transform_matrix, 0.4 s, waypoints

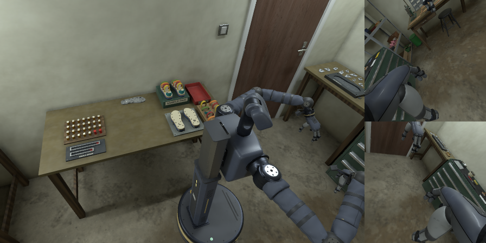R 462 -331 169, 0 0 -100, 82 57 0, 82, tips 15 -2 124, 24 95 125, 6 95 125, -10 41 66, -21 39 59. L 605 25 117, 1 -1 -100, -26 97 -1, 82, tips 15 2 124, 24 -95 125, 6 -96 125, -10 -40 66, -21 -39 59. Base. Camera -513 -600 1143, 25 67 -70, 95 -32 4
right matrix: -0.575 0.818 0.004 0.462 0.818 0.575 -0.002 -0.331 -0.004 0.002 -1.000 0.169; gripper: 0.082; thumb: 0.015 -0.002 0.124; index: 0.024 0.095 0.125; middle: 0.006 0.095 0.125; ring: -0.010 0.041 0.066; little: -0.021 0.039 0.059
left matrix: -0.966 -0.260 0.007 0.605 -0.260 0.965 -0.010 0.025 -0.004 -0.012 -1.000 0.117; gripper: 0.082; thumb: 0.015 0.002 0.124; index: 0.024 -0.095 0.125; middle: 0.006 -0.096 0.125; ring: -0.010 -0.040 0.066; little: -0.021 -0.039 0.059
base: 0.000 0.000 0.000

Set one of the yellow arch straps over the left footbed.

right matrix: -0.576 0.817 0.004 0.462 0.817 0.576 -0.003 -0.330 -0.004 0.002 -1.000 0.169; index: 0.023 0.095 0.125; middle: 0.006 0.096 0.125; ring: -0.010 0.040 0.066
left matrix: -0.965 -0.260 0.007 0.606 -0.260 0.965 -0.011 0.026 -0.003 -0.012 -1.000 0.116; ring: -0.010 -0.041 0.065
base: 0.000 0.000 0.188
